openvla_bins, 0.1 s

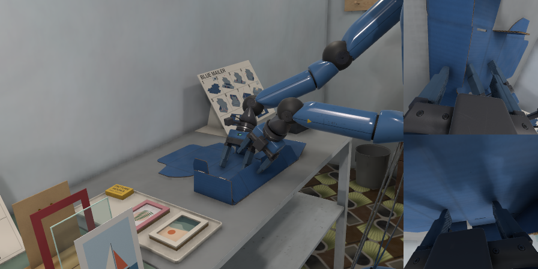R 107 109 1223, -32 93 -15, 76 16 -63, 79. L 157 79 1141, -40 64 65, -63 -71 31, 79. Base. Camera 535, -8 -94 -33

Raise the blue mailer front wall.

128 128 128 128 128 128 214 127 130 130 128 128 128 214 128 128 128
